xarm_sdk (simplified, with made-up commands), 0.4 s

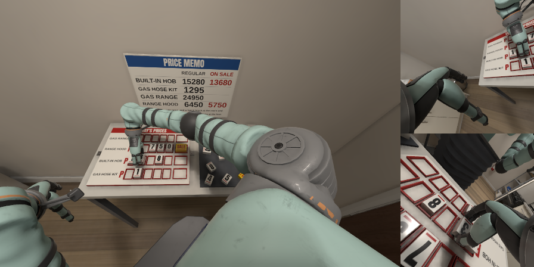R 498 -155 38, 0 -1 -100, -71 70 0, 36, tips 13 14 104, 18 63 106, 3 63 105. L 396 82 218, 0 0 -100, -100 0 0, 81, tips 13 10 103, 18 -89 104, 3 -90 105. Base. Head -47 47. Camera 82 -59 631, 42 -50 -76, -73 -69 5
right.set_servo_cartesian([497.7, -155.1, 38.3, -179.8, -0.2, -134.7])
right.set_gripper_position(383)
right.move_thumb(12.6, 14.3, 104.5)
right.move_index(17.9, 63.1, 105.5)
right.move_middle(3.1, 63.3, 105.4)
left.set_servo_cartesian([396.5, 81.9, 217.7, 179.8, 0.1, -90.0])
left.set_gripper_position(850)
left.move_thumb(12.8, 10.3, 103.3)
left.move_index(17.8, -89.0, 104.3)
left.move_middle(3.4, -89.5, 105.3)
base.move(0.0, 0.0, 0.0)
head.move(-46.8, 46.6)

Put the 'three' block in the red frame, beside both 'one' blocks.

right.set_servo_cartesian([497.9, -154.1, 27.4, -179.7, -0.2, -134.8])
right.set_gripper_position(232)
right.move_thumb(12.5, 16.2, 104.3)
right.move_index(18.0, 62.3, 105.1)
right.move_middle(3.2, 62.5, 105.0)
left.set_servo_cartesian([396.3, 82.0, 217.7, 179.8, 0.1, -90.0])
